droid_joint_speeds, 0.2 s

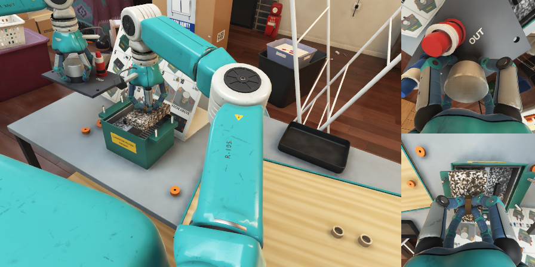R joints 108 18 -69 62 99 -99 32, 499 31 170, 0 0 -100, 81 58 0, 16, tips 0 -15 121, 15 0 121, 0 15 121, -14 0 121. L joints 105 63 -79 85 -72 97 -54, 519 268 196, -1 1 -100, -17 -99 -1, 51, tips 0 31 122, 34 0 123, 0 -34 122, -31 0 122. Torso joints 309. Base. Camera -12 -280 566, 74 23 -63, 35 -94 6

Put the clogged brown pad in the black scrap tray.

[-0.05, 0.66, 0.18, 0.76, 0.02, -0.20, -0.37, 0.99, 0.000, 0.000, 0.000, 0.000, 0.000, 0.000, 0.000, 0.000, 0.000, 0.000, 0.000, 0.000, 0.01, -0.01, 0.00, 0.00, 0.00, 0.01, 0.01, 0.71, 0.000, 0.000, 0.000, 0.000, 0.000, 0.000, 0.000, 0.005, 0.000, 0.000, 0.000, 0.000, 0.000, 0.000, 0.000, 0.00]
